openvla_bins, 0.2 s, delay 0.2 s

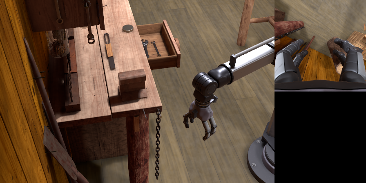R 255 156 1520, 2 74 67, 68 48 -56, 83, tips 18 -53 147, 18 46 147, -18 46 147, -18 -46 147. Camera 2090, -2 -74 -68

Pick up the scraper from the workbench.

121 103 156 127 143 142 120 128 132 128 128 128 128 128 128 128 128 128 128
